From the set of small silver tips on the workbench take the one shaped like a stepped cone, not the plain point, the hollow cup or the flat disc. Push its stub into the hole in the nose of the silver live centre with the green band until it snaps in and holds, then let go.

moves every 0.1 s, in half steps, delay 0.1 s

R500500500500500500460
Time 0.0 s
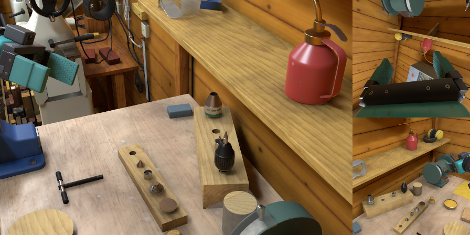C533 R454577400591529470518538591094e368525376

R504508507508500498460
R511520517519500497460
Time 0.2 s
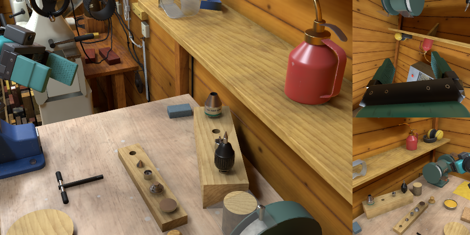C533 R454577400591529470518537591075e368525376

R520538528537502496500
R528556540552504495500
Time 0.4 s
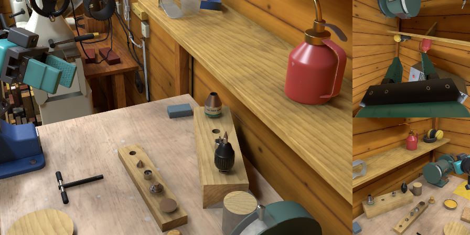C533 R456580402591530473518529594045e369525378

R532570547564506497500
R534580550574508499500
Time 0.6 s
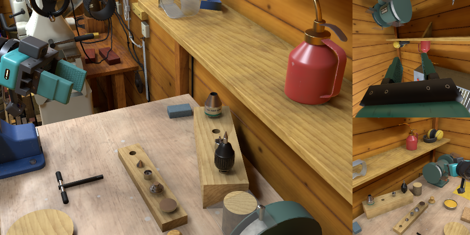C533 R459586407591534478521508598045e372524383

R533586548581512502500
R529588546580514505500
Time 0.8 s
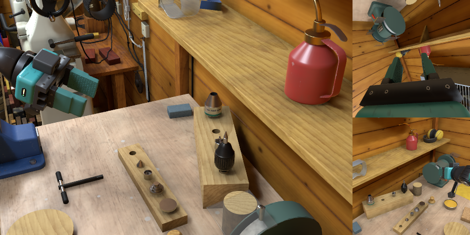C533 R462593411591538483523488597045e376524389

R523582540577518509500
R522582536576520511500
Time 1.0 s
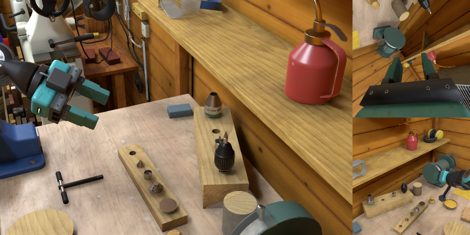C533 R466604417589544492530455584045e381525395

R520578533576522514500
R519576531576526514500
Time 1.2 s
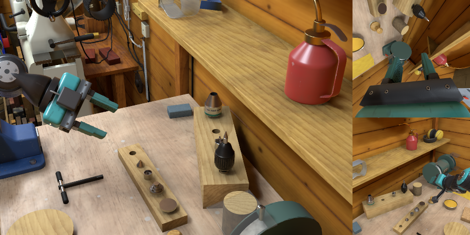C533 R468613420587550498538436566045e387527400

R515574528575528517500
R514572526574530520500
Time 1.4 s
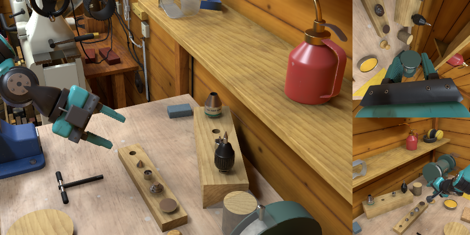C533 R470621424584554504548423542045e392528404

R512568523572532520500
R514566522570534521500
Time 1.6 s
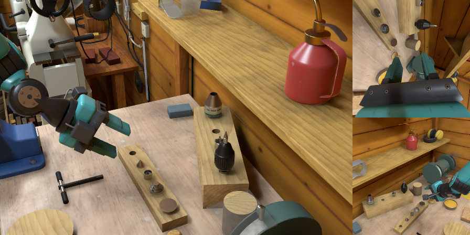C533 R472628426581558510557419515045e398531407

R513562520570536521500
R512558518568538521500
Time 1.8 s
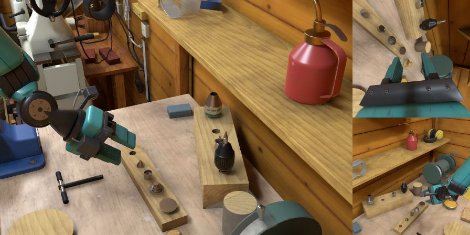C533 R473635429578561515563423487045e404534409

R514556518567538523500
R513554516565538524500
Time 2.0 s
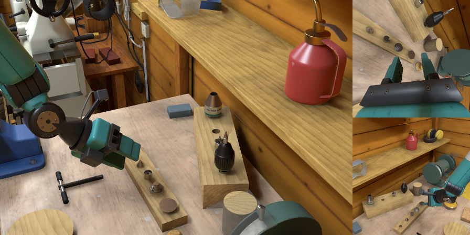C533 R475642431575563519564435459045e410537411

R514550513562540523500
R514548513562540523500
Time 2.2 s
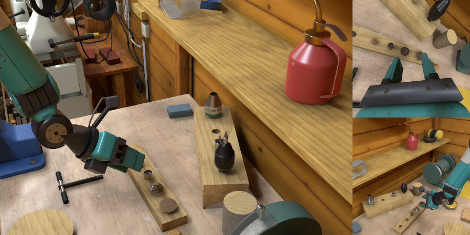C533 R476647432573564524562454437045e416540411

R513540511554536521500
R514534509545532517500
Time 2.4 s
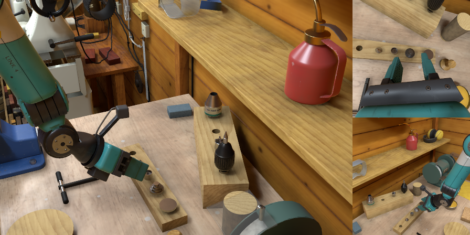C533 R478652433571565528554474420045e421544412

R510524506534524513500
R509518504526516511500
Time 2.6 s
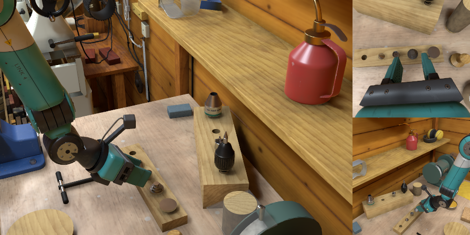C533 R479655434571564529546490412045e425547412

R504508503514510506500
R501504502505504502500
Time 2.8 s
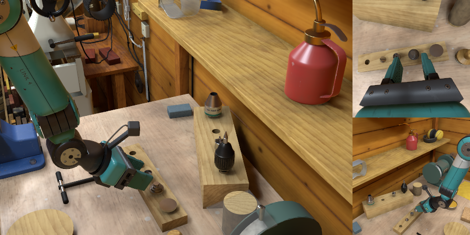C533 R480657435570564531541499409045e428549412

hold
hold
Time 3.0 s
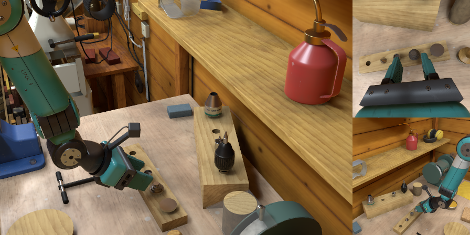C533 R480657435570564531541500409045e428549412

R500500500
R507506501
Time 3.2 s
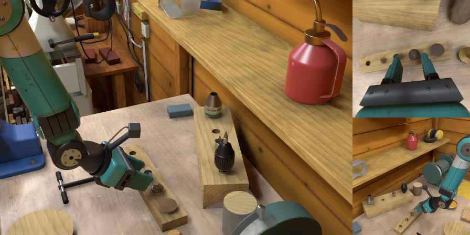C533 R480657435570564531541500409045e428549412

R515512503501500497500
R523518506503500496500
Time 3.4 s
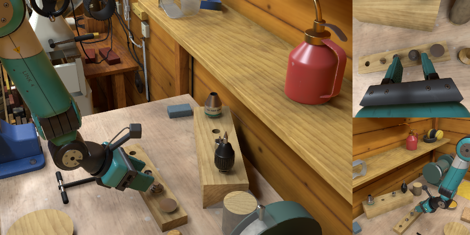C533 R481658435570564531541500409045e429550412

R529524507502500495500
R529526507502500495500
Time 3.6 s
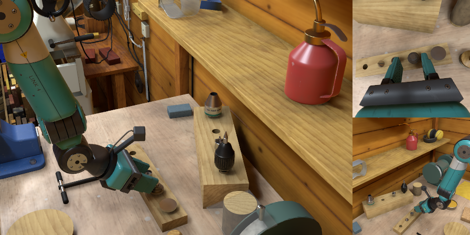C533 R483660436571563532541500409045e431552412

R524524507503500494500
R519516506
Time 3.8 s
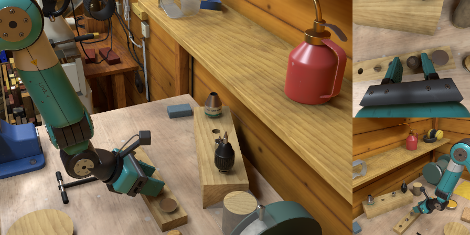C533 R487663437573561532541500409045e434556413

R512512505501500497500
R505506502501500497500
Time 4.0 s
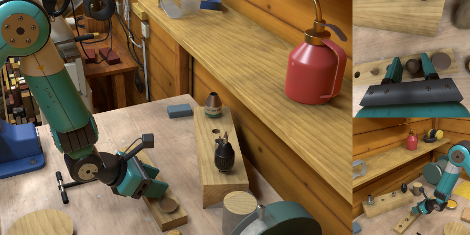C533 R488665437573559533541500409045e436558414

hold
hold
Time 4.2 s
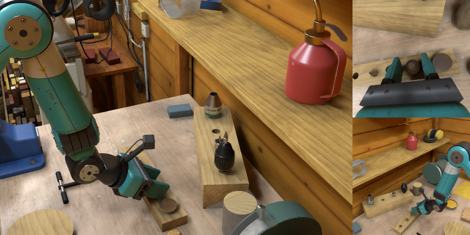C533 R489665437574559533541500409045e437559414

hold
R500500500500500500460
R500500500500500500460
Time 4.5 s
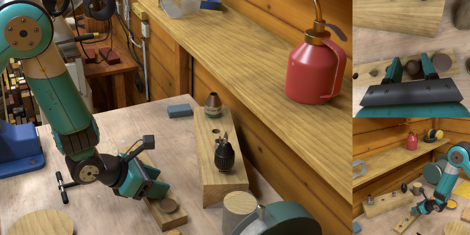C533 R489665437574559533541500409045e437559414

R500500500500500500465
hold
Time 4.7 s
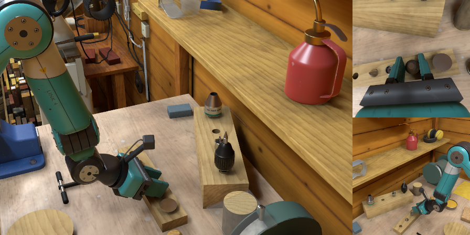C533 R489665437574559533541500409033e437560414

hold
R500498500
R500492500
R500482500
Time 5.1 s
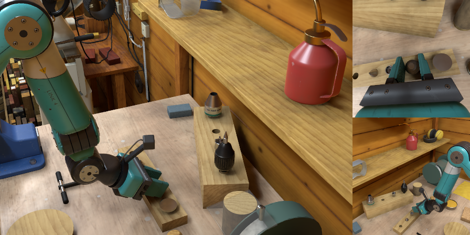C533 R489665437574559533541500409033e437559414

R499468503
R500456504
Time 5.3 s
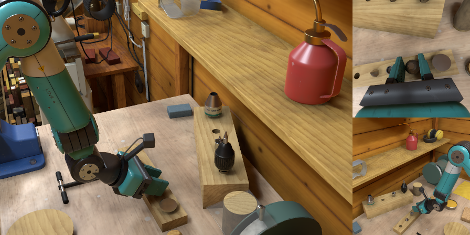C533 R489664437574559533541500409033e436558414

R506444515
R516438530500498500500
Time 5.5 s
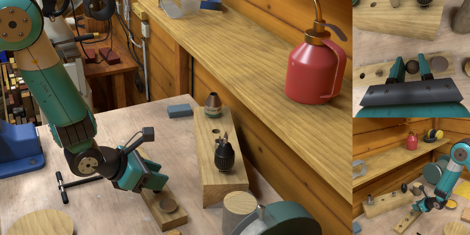C533 R489659438574559533541500409033e433554413

R527438551500496500500
R533446566500496500500
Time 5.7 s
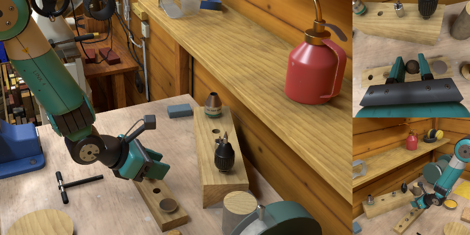C533 R490653441574559533541500409033e429550412

R537452578500496500500
R542458584500494500500
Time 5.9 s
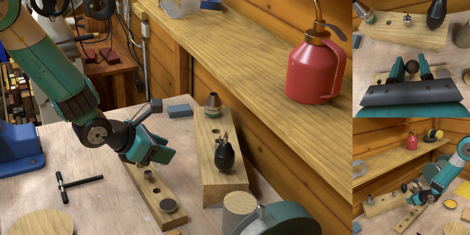C533 R494647447573559535543500409033e426548414

R543466586500494500500
R543472586
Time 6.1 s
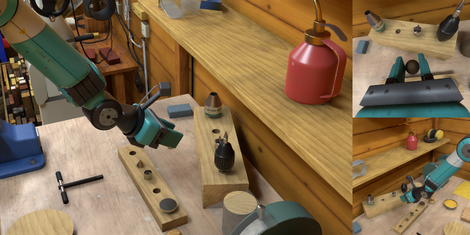C533 R498642456572559536544500410033e424548417

R544474587500496500500
R546480586500496500500
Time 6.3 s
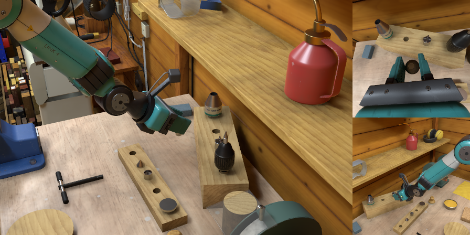C533 R503639465572559537546500411033e424550420

R546484582
R539488570501498497500
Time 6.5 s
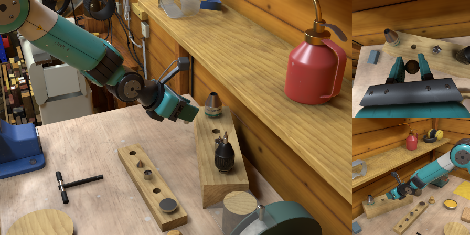C533 R508637475571559538547500412033e426554424

R532492556
R523496540
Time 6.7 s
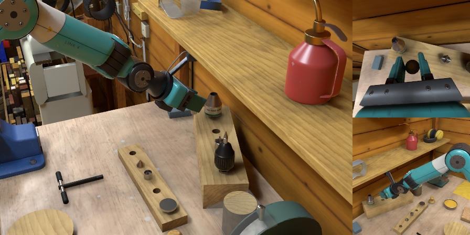C533 R512636482571559538547500412033e427558428

R515498524
hold
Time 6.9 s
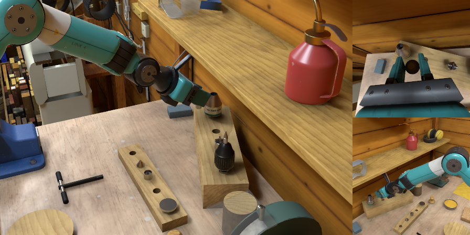C533 R515636487571559539548500412033e428561430

R500498500
hold
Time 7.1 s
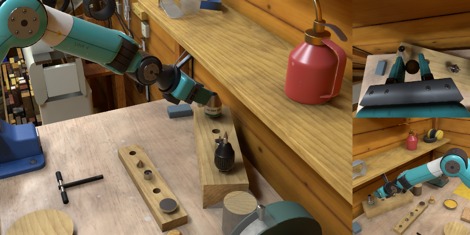C533 R516636488571558539548500412033e429562431

hold
R509492513
R522484529502500499500
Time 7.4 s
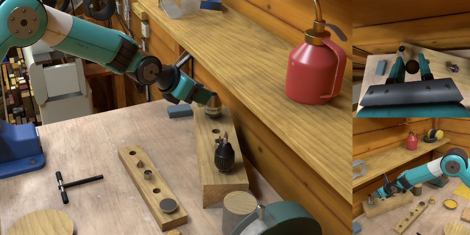C533 R516635488571558539548500412033e429562431

R530484543
R534486547503500496500
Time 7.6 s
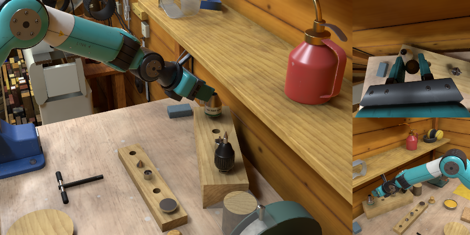C533 R518634491571558539548500412033e429564432

R530492543
R522498533
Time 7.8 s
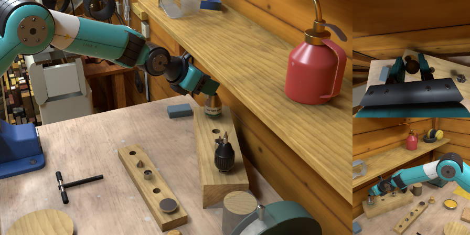C533 R522632496572557539548500412033e431568434

R513502520
R507506510
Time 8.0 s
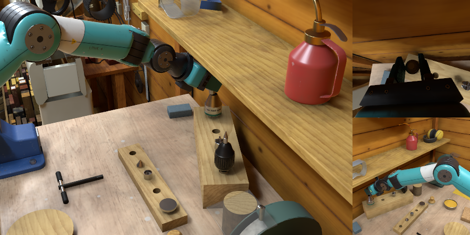C533 R524632500572557539548500412033e432572436

R503510501498500501500
R500514500
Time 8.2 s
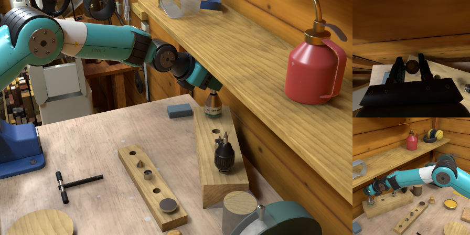C533 R525633501572557539548500412033e433574437

R500510500
hold
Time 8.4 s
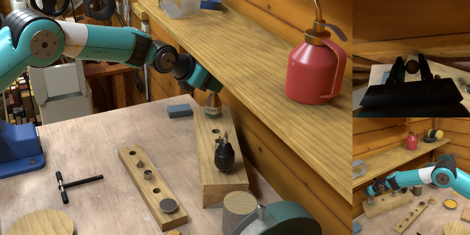C533 R525634501572558539548500412033e433575437

R500502500
hold
R500504500
R500512500499500503500
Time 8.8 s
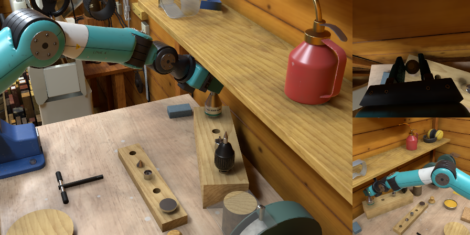C533 R525635501572557539548500412033e433575437

R500520500
R500528500499500503500
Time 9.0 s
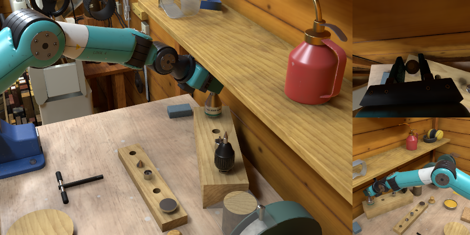C533 R525635501572558539548500412033e433575437

R500530500
R500532500
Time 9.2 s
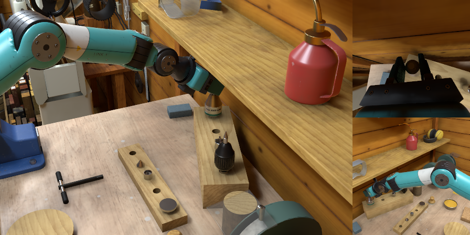C533 R525636501572557539548500412033e433576437

R500528500
hold
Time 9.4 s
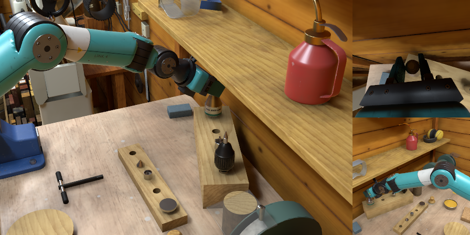C533 R525637501572557539548500412033e434577438

R499524498
R499516498
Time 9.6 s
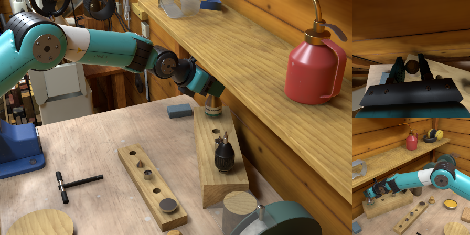C533 R525637501572557539548500412033e434577438

R499506498
R500500500
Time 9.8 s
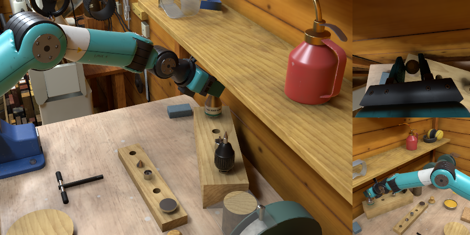C533 R525637501572558539548500412033e434577438

R500496500
R500498500
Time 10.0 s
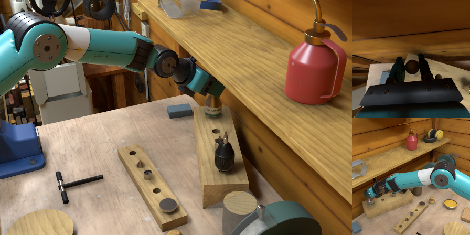C533 R525637501571559539548500412033e434576437

R500502500
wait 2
R500504500500500500523
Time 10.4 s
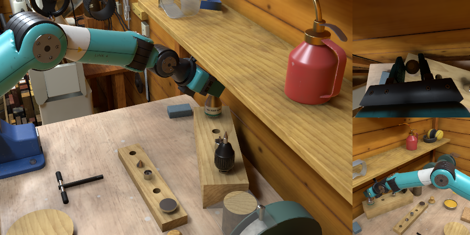C533 R525637501571559539548500412033e434576437

hold
hold
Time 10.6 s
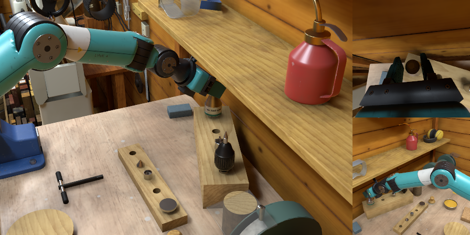C533 R525638501571559539548500412052e434577437

hold
R494496497
